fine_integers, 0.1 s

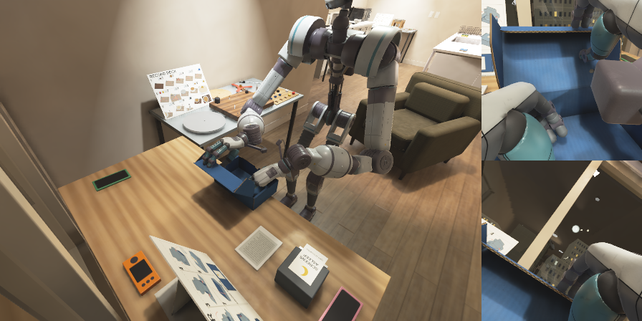R 852 -37 164, 81 0 -59, 59 0 81, 52, tips 21 27 153, 30 99 155, 6 99 156. L 712 45 29, 5 -54 -84, -100 -2 -5, 40, tips 21 -28 153, 29 -88 155, 6 -89 154. Base. Camera 1297 519 751, -58 -54 -62, -70 71 4
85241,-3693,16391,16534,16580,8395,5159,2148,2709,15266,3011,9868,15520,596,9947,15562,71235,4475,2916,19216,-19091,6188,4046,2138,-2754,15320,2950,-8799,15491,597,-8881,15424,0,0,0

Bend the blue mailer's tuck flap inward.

85025,-3629,14533,17498,17562,7312,3632,2155,2643,15260,3003,9280,15474,612,9167,15434,71009,4657,922,19276,-18758,5641,4166,2141,-2736,15323,2947,-8813,15494,267,-9101,15736,-10,3,-1
